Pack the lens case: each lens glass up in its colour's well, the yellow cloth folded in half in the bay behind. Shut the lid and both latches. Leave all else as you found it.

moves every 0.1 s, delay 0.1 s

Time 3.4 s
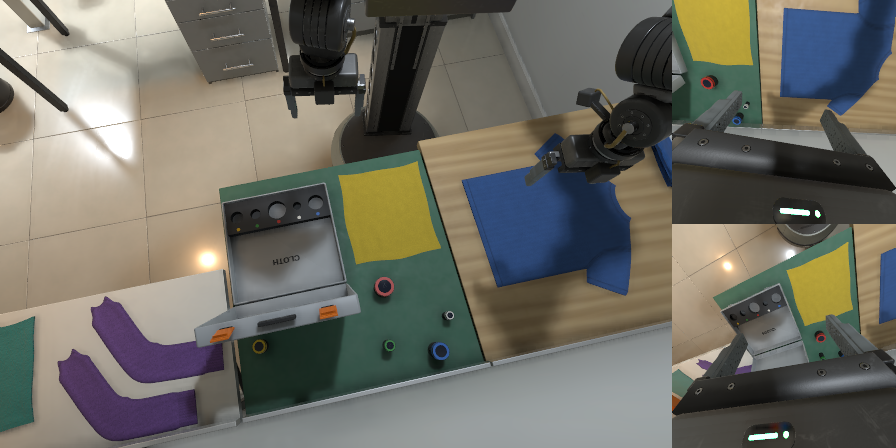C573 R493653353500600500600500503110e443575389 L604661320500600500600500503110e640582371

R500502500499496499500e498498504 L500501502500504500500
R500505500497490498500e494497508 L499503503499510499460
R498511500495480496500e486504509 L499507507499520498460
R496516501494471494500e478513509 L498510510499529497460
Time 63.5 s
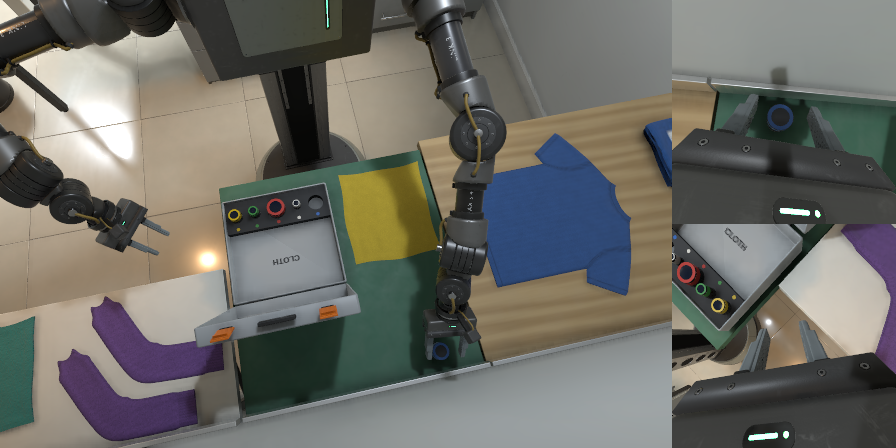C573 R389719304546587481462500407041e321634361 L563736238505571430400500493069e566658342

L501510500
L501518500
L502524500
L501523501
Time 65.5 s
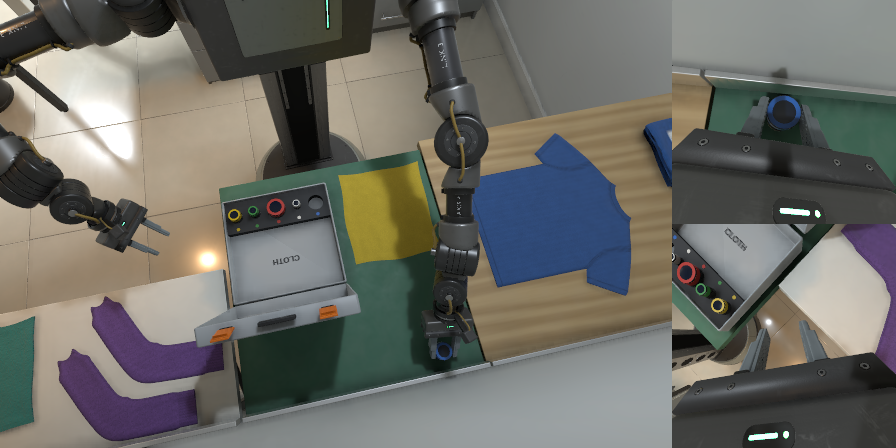C573 R389719304546587481462500407041e321634361 L564739238505571430400500492042e564660342

L481489523500505500500
L473494533500507501500
L468497540500508501500
L466499544500509500500
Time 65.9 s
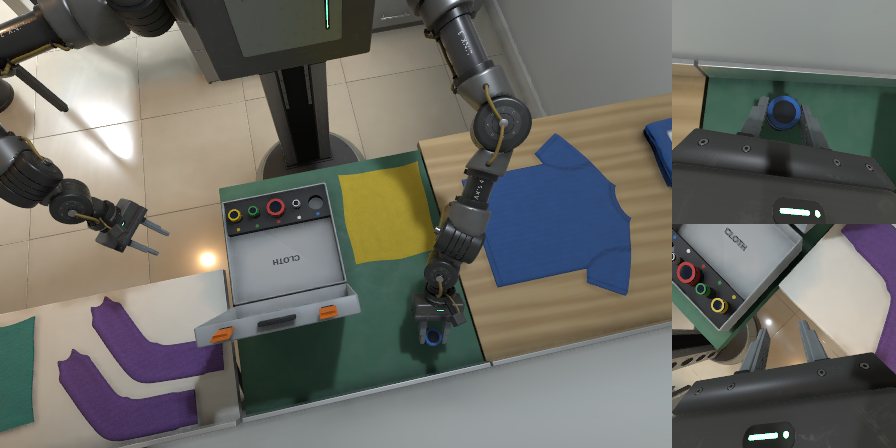C573 R389719304546587481462500407041e321634361 L553736251499571429400500502042e580654347

L465500544500509500500
L464501544501509501500
L464501544501509501500
L465501544500509500500e509499506
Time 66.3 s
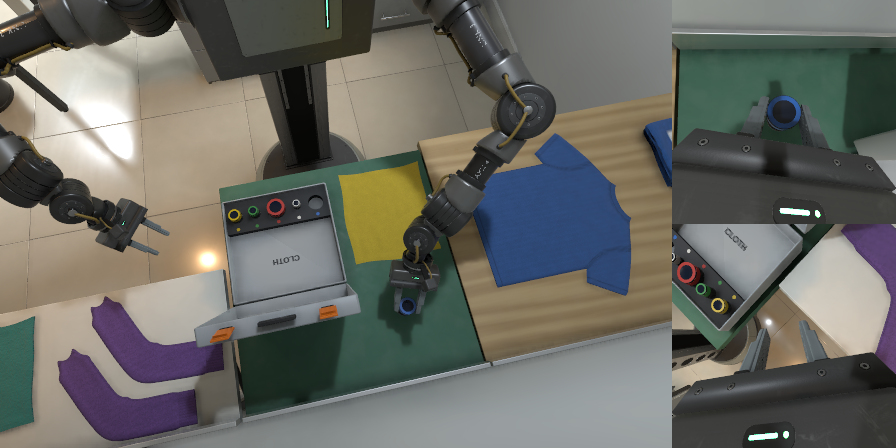C573 R389719304546587481462500407041e321634361 L538735269490571430401500514042e588652352

L465501544500509500500e506499504
L466499544500508500500e504501503
L465498545500508500500
L465497545501508500500
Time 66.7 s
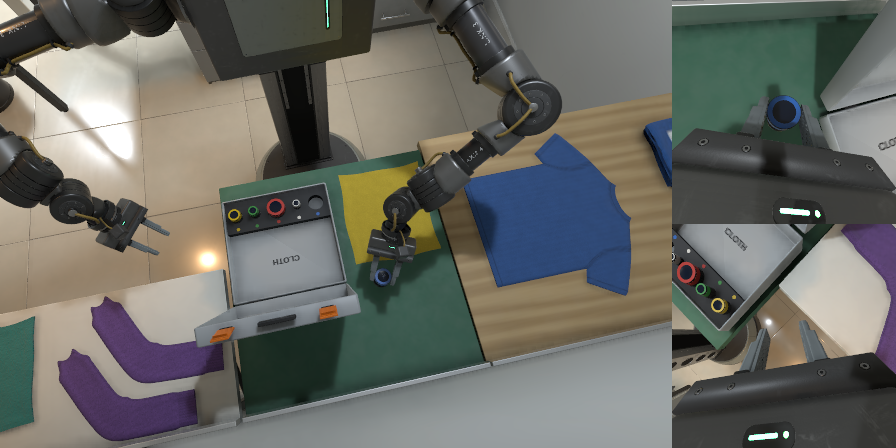C573 R389719304546587481462500407041e321634361 L523735288482570431404500526042e590653354

L467497543501508501500
L466496544500508501500
L467495544500508500500e493506497
L467494544500508500500e489504494
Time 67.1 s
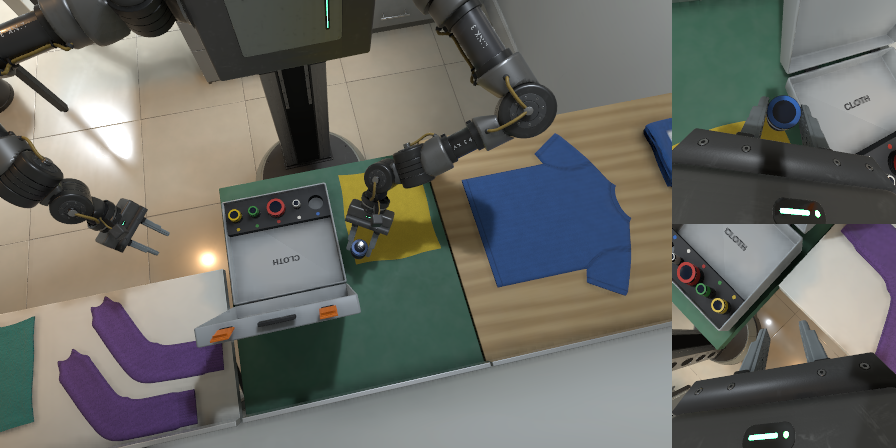C573 R389719304546587481462500407041e321634361 L508733307474571434407500537042e589656354

L466493543500507500500e487509494
L466494544500507500500e484513495
L466494543500507500500e482515494
L466494544500508500500e479516494
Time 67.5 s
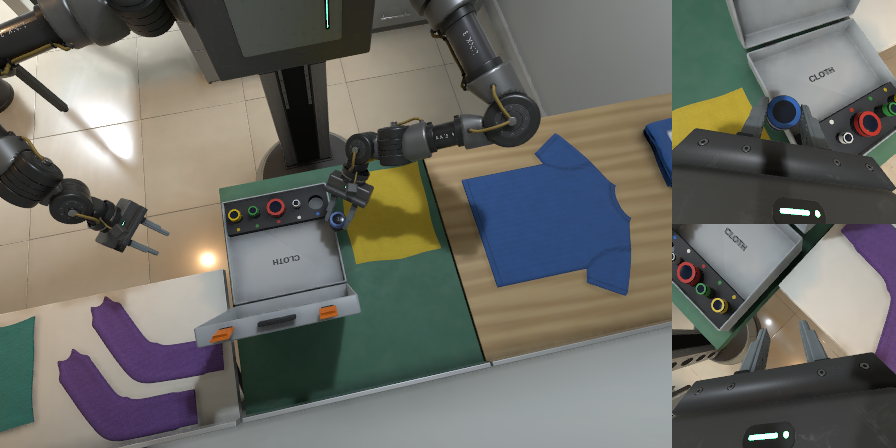C573 R389719304546587481462500407041e321634361 L493730325467571438412500547042e582660351

L469496541500507500500e478518496
L474499534500505500500
L481504525500504500500e489524506
L489510515e496526512
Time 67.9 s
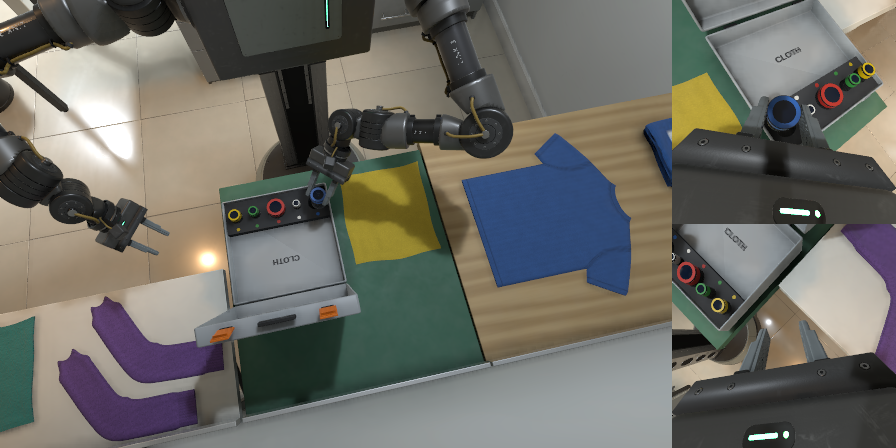C573 R389719304546587481462500407041e321634361 L482730340462571441416500554042e574669351

L496514505500501501500e502526516
L500515499e504525518
L501514498e505523518
L500508498e503514512
